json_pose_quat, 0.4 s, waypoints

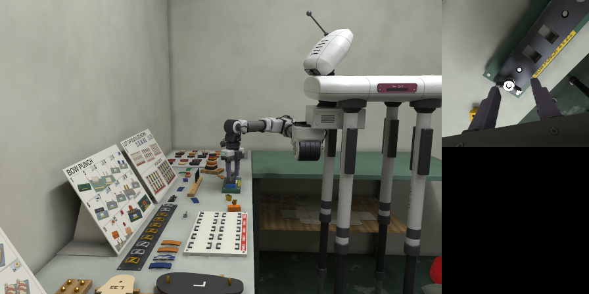R 561 -109 82, 0 0 -100, -64 -77 0, 45. Base. Camera 482 1518 516, 8 -98 -18, -100 -8 -1
{"arm": {"position": [0.561, -0.109, 0.082], "rotation": [0.001, -0.940, 0.340, 0.001], "gripper": 0.045}, "base": [0.000, 0.000, 0.000]}

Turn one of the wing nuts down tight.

{"arm": {"position": [0.563, -0.142, 0.082], "rotation": [0.003, -0.940, 0.341, -0.001]}}
